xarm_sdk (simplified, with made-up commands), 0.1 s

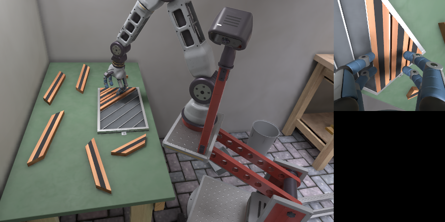R 783 -29 67, 17 -3 -98, 97 -15 18, 58, tips 18 -37 146, 18 37 146, -18 37 146, -18 -37 146. Base. Camera 169 927 767, 24 -77 -59, -92 -37 11
arm.set_servo_cartesian([783.2, -28.7, 67.1, 169.8, 0.3, 81.2])
arm.set_gripper_position(392)
arm.move_thumb(18.4, -37.2, 146.3)
arm.move_index(18.4, 36.9, 146.2)
arm.move_middle(-18.4, 36.9, 146.3)
arm.move_ring(-18.4, -36.7, 146.4)
base.move(0.0, 0.0, 0.0)

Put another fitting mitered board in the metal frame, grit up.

arm.set_servo_cartesian([829.8, -43.1, 78.1, 171.4, 0.4, 86.7])
arm.set_gripper_position(410)
arm.move_thumb(18.4, -39.2, 146.3)
arm.move_index(18.4, 38.9, 146.2)
arm.move_middle(-18.4, 38.9, 146.3)
arm.move_ring(-18.4, -38.0, 146.5)
